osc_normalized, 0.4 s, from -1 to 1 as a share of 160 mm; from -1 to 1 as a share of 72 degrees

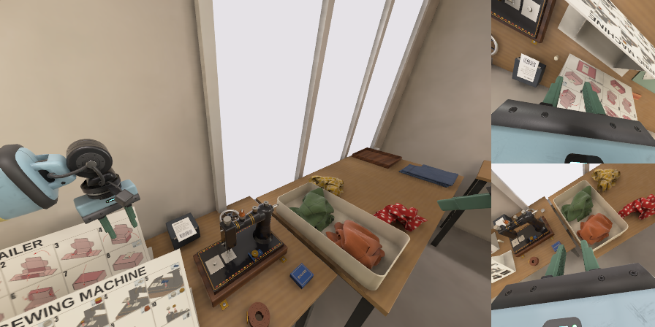R 376 -409 1248, 66 17 -73, 24 -97 -1, 30. L 426 338 1110, 0 -1 -100, -77 64 0, 39. Base. Camera 115 2 1465, 89 2 -45, 2 -100 0

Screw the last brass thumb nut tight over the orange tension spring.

[0.000, 0.000, 0.000, 0.000, 0.000, 0.000, 0.46, -0.268, 0.628, -0.032, 0.002, 0.004, 0.480, 0.30, 0.000, 0.000, 0.000]
